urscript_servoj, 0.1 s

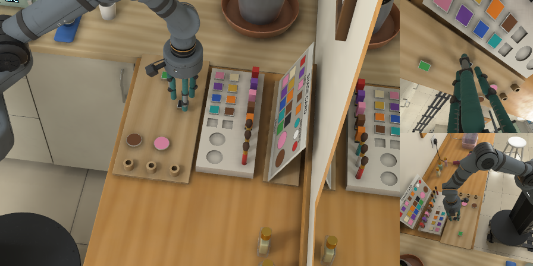R joints -29 34 54 92 -10 40 -63, 606 39 45, 0 0 -100, 74 -67 0, 42. Torso joints 793. Base. Camera 237 -1028 1477, 21 54 -82, 94 -35 1
servoj([-0.5073, 0.5979, 0.9342, 1.6079, -0.1830, 0.7015, -1.1003])
rq_move(170)
set_torso([0.793])
set_base([0.000, 0.000, 0.0000])

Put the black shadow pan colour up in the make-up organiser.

servoj([-0.5089, 0.6006, 0.9369, 1.6106, -0.1802, 0.6928, -1.0989])
set_base([0.000, 0.000, -0.0006])
